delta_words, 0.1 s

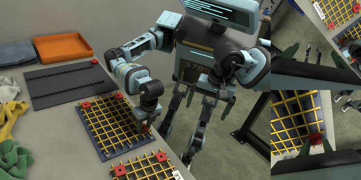R 106 676 617, -1 100 1, 87 0 49, 37. L 293 473 533, 0 100 0, -91 0 42, 110. Base. Camera 730, 6 61 79, 99 -10 0

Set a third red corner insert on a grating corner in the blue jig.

R down 2 open 14 L right 0
